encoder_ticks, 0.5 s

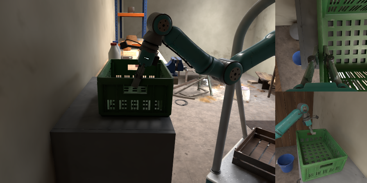R joints 24 60 66 -7 -107 18, 1046 -360 150, 25 -24 -94, -70 -71 0, 10. Camera 1578 171 381, -67 -66 -33, -70 71 2
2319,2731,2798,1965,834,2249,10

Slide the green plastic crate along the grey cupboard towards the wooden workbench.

2367,2734,2788,1982,845,2209,0
